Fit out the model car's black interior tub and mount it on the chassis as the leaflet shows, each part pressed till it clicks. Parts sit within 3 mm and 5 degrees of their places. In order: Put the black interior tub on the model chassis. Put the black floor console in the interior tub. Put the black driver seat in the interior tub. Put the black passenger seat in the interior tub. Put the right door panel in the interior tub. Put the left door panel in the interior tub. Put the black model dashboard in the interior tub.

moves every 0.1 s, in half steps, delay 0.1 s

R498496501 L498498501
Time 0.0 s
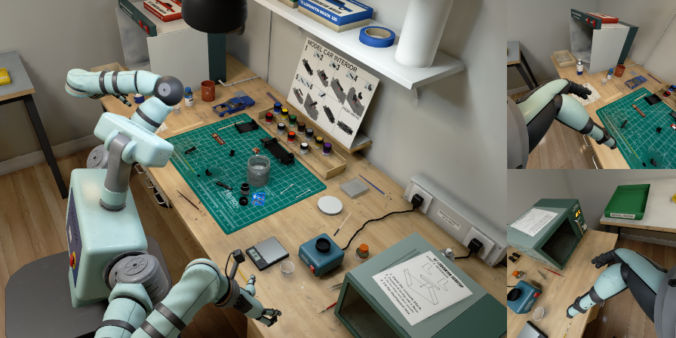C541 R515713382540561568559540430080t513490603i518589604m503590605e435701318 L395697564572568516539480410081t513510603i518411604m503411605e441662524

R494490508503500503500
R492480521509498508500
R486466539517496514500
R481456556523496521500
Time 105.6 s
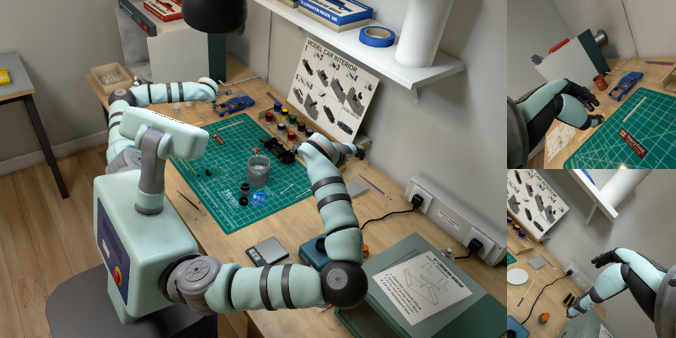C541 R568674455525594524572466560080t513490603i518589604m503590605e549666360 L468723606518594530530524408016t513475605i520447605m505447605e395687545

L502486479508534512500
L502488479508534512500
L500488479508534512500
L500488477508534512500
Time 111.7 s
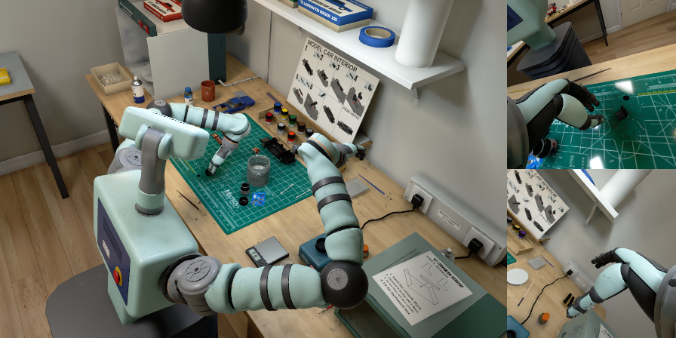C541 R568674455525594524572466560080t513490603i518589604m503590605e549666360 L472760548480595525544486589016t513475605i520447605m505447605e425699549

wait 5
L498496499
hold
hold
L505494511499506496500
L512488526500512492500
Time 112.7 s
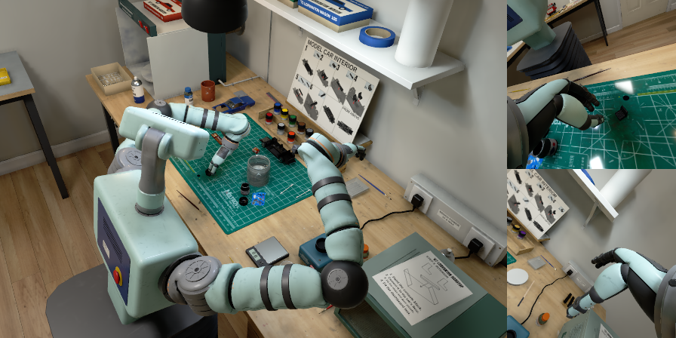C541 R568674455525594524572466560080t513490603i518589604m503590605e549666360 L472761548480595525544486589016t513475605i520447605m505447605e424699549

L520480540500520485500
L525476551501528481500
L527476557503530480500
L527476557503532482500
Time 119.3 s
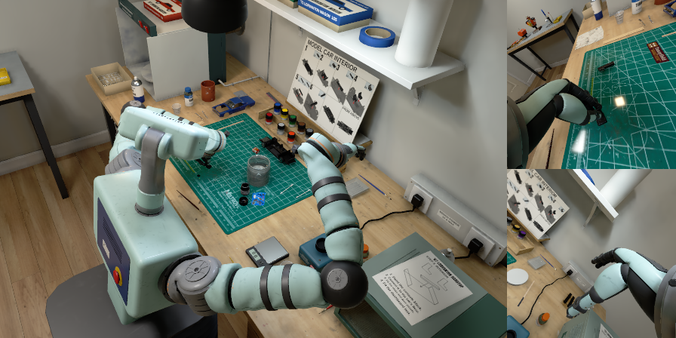C541 R568674455525594524572466560080t513490603i518589604m503590605e549666360 L463760556524595520589487456000t512467604i521456606m505454605e404701548

L504498493 B500504500
L505498490 B500506500
L504498486 B500507500
L506498484 B500509500
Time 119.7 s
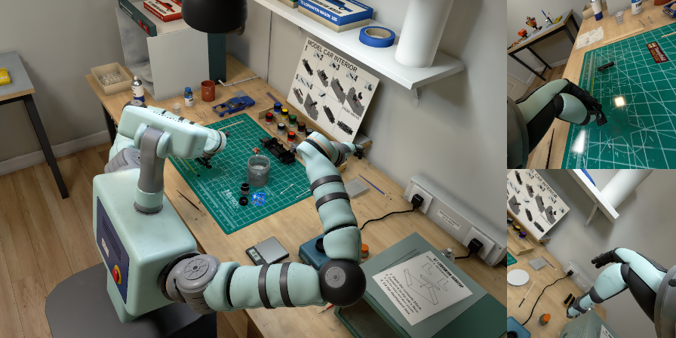C541 R567674457525594524572466560080t513490603i518589604m503590605e548666361 L464760556524595520589487456000t512467604i521456606m505454605e404701550

L510496483 B500510500
L511496480 B500511500
L512498478 B500512501
L514498475 B500514501
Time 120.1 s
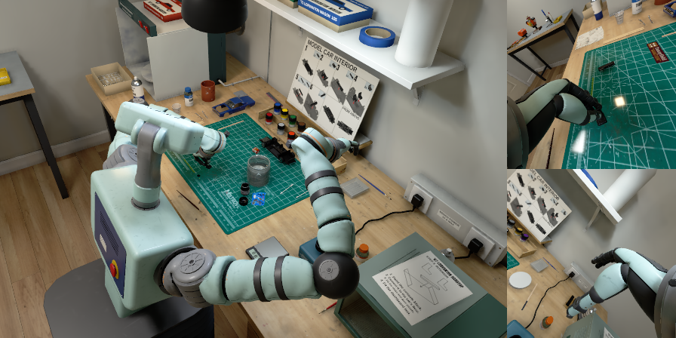C541 R565674461525594524572466560080t513490603i518589604m503590605e546666365 L463760555524595520589487456000t512467604i521456606m505454605e405701554

L514498475 B500515500
L516496475 B500515500
L517496472 B500515500
L516498470 B500516500
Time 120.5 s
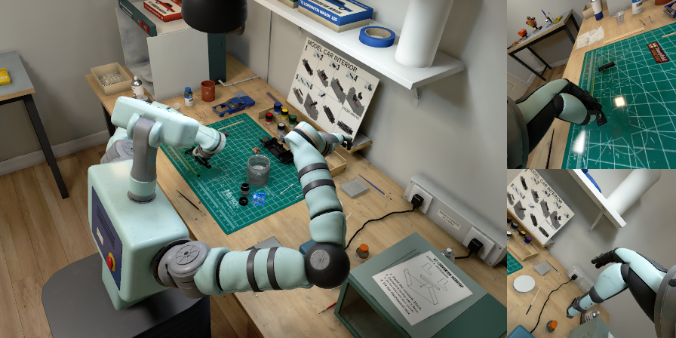C541 R561674466525594524572466560080t513490603i518589604m503590605e543666370 L463760556524595520589487457000t512467604i521456606m505454605e407702559

L517496472 B500516500
L517496472 B500516500
L517496472 B500516500
L515498473 B500516500
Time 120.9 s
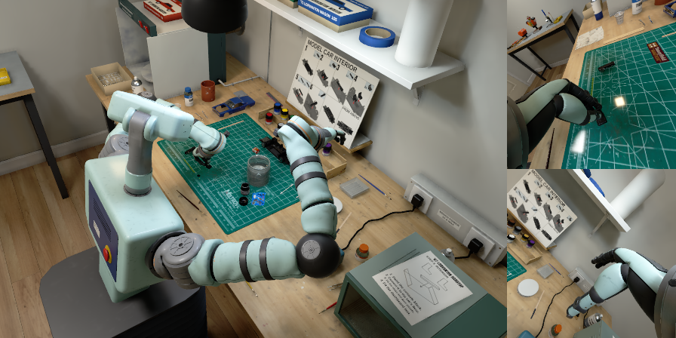C541 R557674472525594524572466560080t513490603i518589604m503590605e539666376 L463760556524595521589487456000t512467604i521456606m505454605e410701565

L515498473 B500516501
L515496473 B500515501
L514496475 B500514500
L514496477 B500513500
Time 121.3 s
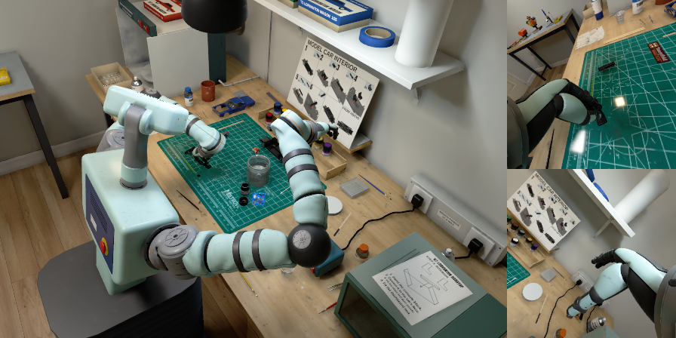C541 R553674478525594524572466561080t513490603i518589604m503590605e535666382 L463760556524595521589487457000t512467604i521456606m505454605e413701570

L512496478t503488496i498506497 B500512500
L511496480 B500510500
L510498483 B500509500
L508496485e515510496 B500508500
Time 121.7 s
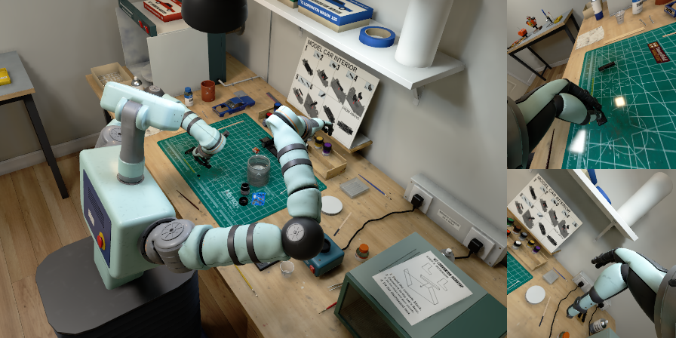C541 R550674482525594524572466561080t513490603i518589604m503590605e532666387 L463760556524595520589487457000t513467605i520455605m505454605e415700574

L505496488 B500507500
L504498491 B500505500
L502498493 B500503500
hold
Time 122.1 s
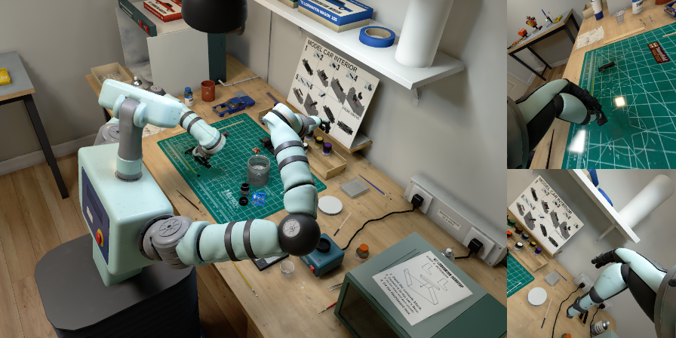C541 R549674485525594524572466561080t513490603i518589604m503590605e530666389 L463760556524595520589487457000t513467605i520455605m505454605e416701576

L501496496
hold
hold
hold
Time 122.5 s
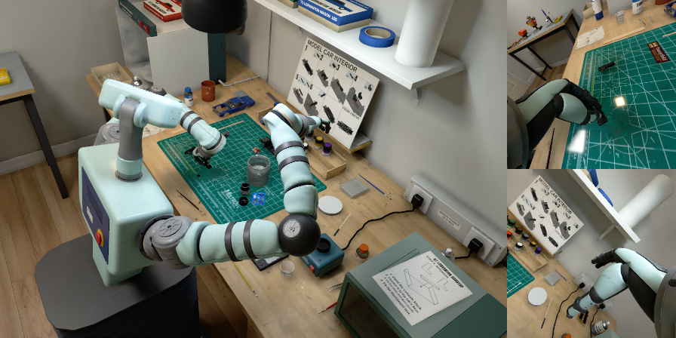C541 R549674484525594524572466561080t513490603i518589604m503590605e530666389 L463760556524595520589487457000t513467605i520455605m505454605e416701576

hold
R498500499 L498496499t501489496
R499506498e506514507 Le502502501
R500512500e509524508 L499494498e506502505
R500520500e511530509 Le506502507
R500524500e513534509 Le506502507
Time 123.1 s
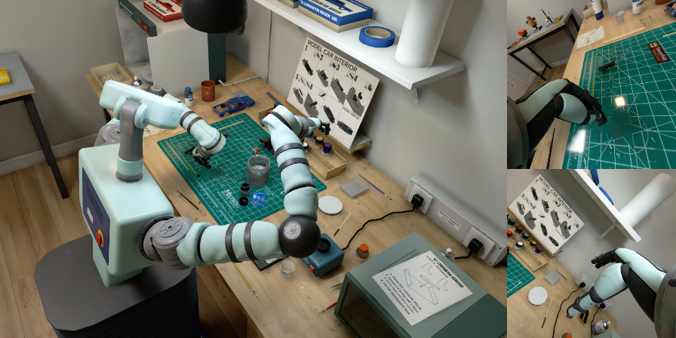C541 R549676484525594524572466560080t513490603i518589604m503590605e531668390 L463760555524595520589487457000t513467604i520455605m505454605e417701576

R500526500e513538509 Le507504509
R498532499e515546510 L498494499e509506510
R498534499499500502500e516550512 Le509506510
R500534500e516550512 Le509506508
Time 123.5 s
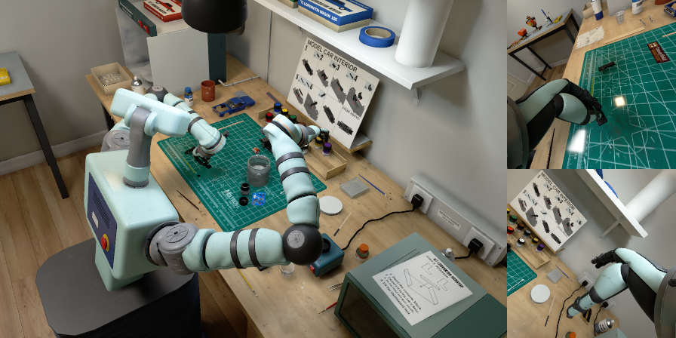C541 R550684485524594524572466560080t513490603i518589604m503590605e534677391 L463760556524595520589487456000t513467604i520455605m505454605e418702578

R498536499500500500500e517552510 Le509506508
R497536497e517552510 Le506508507
R497536497e517548508 Le506508507
R496534499e515546510 Le506510505
